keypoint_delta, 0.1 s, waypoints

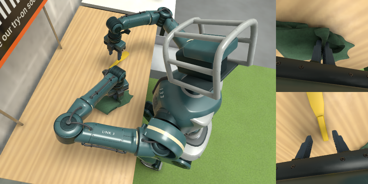R -59 768 648, -1 100 -1, 82 0 -58, 51. L -38 828 415, -3 100 -2, 86 4 52, 6. Base. Camera 1002, 8 88 48, 100 -9 0

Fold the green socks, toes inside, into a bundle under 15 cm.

R500500500499501500500501501 L498492499495500498503501502 B499500500
